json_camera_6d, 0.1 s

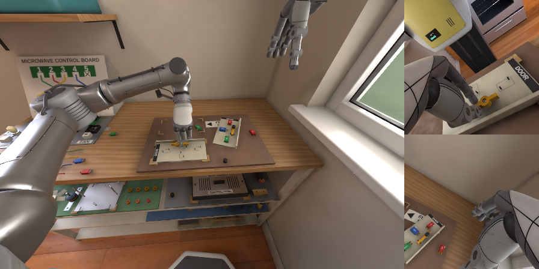R 199 -196 341, 0 75 66, 7 -66 75, 104, tips 9 -10 133, 25 112 135, 7 113 135, -11 113 131. L -79 30 528, 1 80 60, -15 -59 79, 0, tips 17 -40 134, 19 -59 134, 7 -48 68, -11 -47 60. Camera 416, 0 -75 -66
{"right": {"position": [0.199, -0.196, 0.341], "rotation": [-0.998, -0.045, 0.053, 0.070, -0.659, 0.749], "gripper": 0.104, "thumb": [0.009, -0.010, 0.133], "index": [0.025, 0.112, 0.135], "middle": [0.007, 0.113, 0.135], "ring": [-0.011, 0.113, 0.131]}, "left": {"position": [-0.079, 0.030, 0.528], "rotation": [-0.989, 0.094, -0.116, -0.149, -0.594, 0.791], "gripper": 0.000, "thumb": [0.017, -0.040, 0.134], "index": [0.019, -0.059, 0.134], "middle": [0.007, -0.048, 0.068], "ring": [-0.011, -0.047, 0.060]}}

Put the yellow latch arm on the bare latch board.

{"right": {"position": [0.199, -0.196, 0.341], "rotation": [-0.998, -0.044, 0.054, 0.070, -0.660, 0.748], "gripper": 0.104, "thumb": [0.009, -0.010, 0.133], "index": [0.025, 0.112, 0.135], "middle": [0.007, 0.113, 0.135], "ring": [-0.011, 0.113, 0.131]}, "left": {"position": [-0.079, 0.034, 0.532], "rotation": [-0.989, 0.095, -0.110, -0.145, -0.593, 0.792], "gripper": 0.000, "thumb": [0.016, -0.054, 0.129], "index": [0.020, -0.047, 0.129], "middle": [0.007, -0.048, 0.068], "ring": [-0.011, -0.047, 0.060]}}
